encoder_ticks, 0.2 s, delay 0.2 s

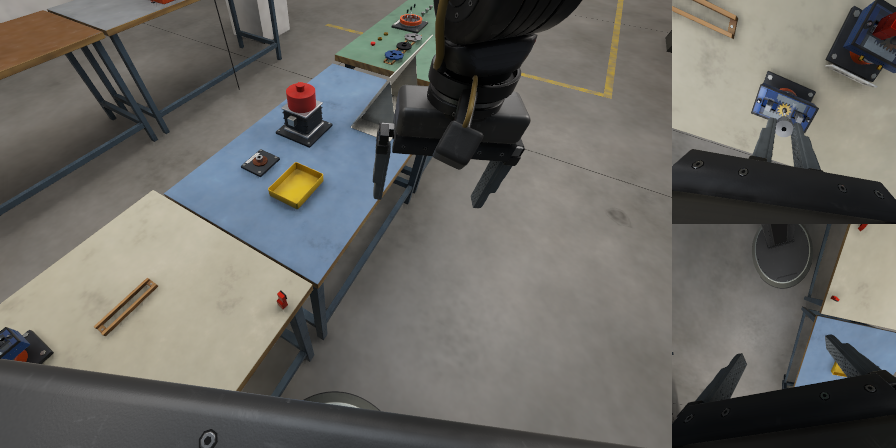R joints 151 8 -123 123 -38 40 -154, 379 -75 493, 0 0 -100, 0 100 0, 110. L joints 39 100 -87 78 -44 17 149, 177 776 156, 0 0 -100, -96 27 0, 22. Torso joints 873. Camera 122 9 760, 59 7 -81, 12 -99 0
3765,2138,648,3442,1615,2502,290,110,2495,3190,1053,2935,1545,2242,3748,22,873

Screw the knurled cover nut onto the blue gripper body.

3765,2138,648,3442,1615,2502,291,110,2489,3172,1030,2924,1576,2236,3761,0,874
